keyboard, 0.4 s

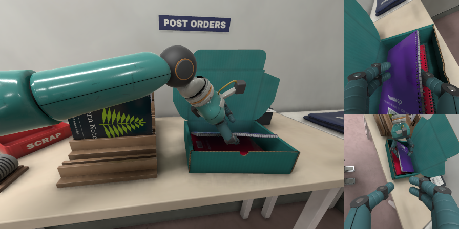R 336 1 190, -45 76 47, 20 -43 88, 30, tips 0 -24 145, 12 23 146, -12 23 146. L 162 167 330, 66 69 31, -2 43 -90, 50, tips 0 38 145, 12 -30 147, -12 -30 147. Base. Camera 1053, 0 36 93, 100 0 0

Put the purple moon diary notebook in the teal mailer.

L> f18 w1 k15 q1 j4 z29 thumb 0 14 -1 index 0 -12 0 middle 0 -12 0
